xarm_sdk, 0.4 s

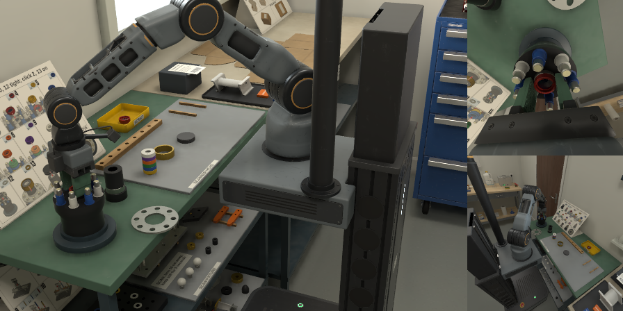R 430 394 954, 0 0 -100, -93 37 0, 36. Base. Camera -353 1289 1626, 36 -80 -47, -92 -40 -3
arm.set_servo_cartesian([430.0, 393.6, 954.4, -180.0, -0.2, -111.9])
arm.set_gripper_position(321)
base.move(0.0, 0.0, 0.0)

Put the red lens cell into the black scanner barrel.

arm.set_servo_cartesian([430.0, 393.7, 954.3, -179.8, -0.1, -111.9])
arm.set_gripper_position(457)
